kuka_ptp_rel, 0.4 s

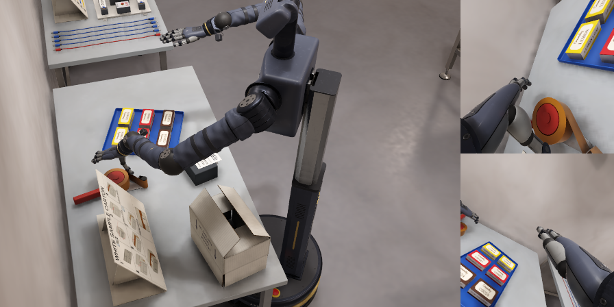R joints 55 79 -63 121 51 -30 34, 540 -274 395, 37 17 -91, 83 38 41, 30, tips 56 104 74, 27 144 97, 5 154 102, -18 145 97, -40 123 85. L joints 53 28 -79 62 29 -44 45, 659 212 97, 2 16 -99, -99 14 0, 96, tips 15 36 106, 21 -130 107, 4 -130 109, -13 -130 104, -30 -124 85. Torso joints 869. Base. Camera -227 1420 1648, 21 -67 -71, -95 -32 2

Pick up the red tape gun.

R: PTP_REL {A1 -0.13, A2 -0.03, A3 -0.04, A4 0.00, A5 -0.27, A6 0.09, A7 0.17}
R: GRIP(29.8)
L: PTP_REL {A1 -2.00, A2 -4.51, A3 -2.27, A4 -11.32, A5 -0.33, A6 8.94, A7 -1.60}
SET_torso({t1 1.0})
